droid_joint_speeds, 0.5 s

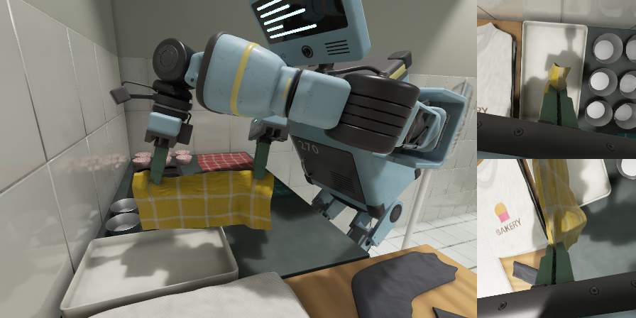R joints 133 -6 -82 87 81 -83 114, 472 172 189, 31 26 -91, -28 -89 -35, 2. L joints 132 19 -84 70 -98 92 -148, 662 110 189, 28 0 -96, -31 -95 -9, 2. Torso joints 320. Base. Camera 709 533 357, -45 -84 -30, -89 46 3

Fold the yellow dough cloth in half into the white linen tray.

[0.00, 0.00, 0.00, 0.00, 0.00, 0.00, 0.00, 0.99, 0.00, 0.01, 0.00, 0.01, 0.00, 0.00, 0.01, 1.00, 0.000, 0.001, 0.000, 0.000]
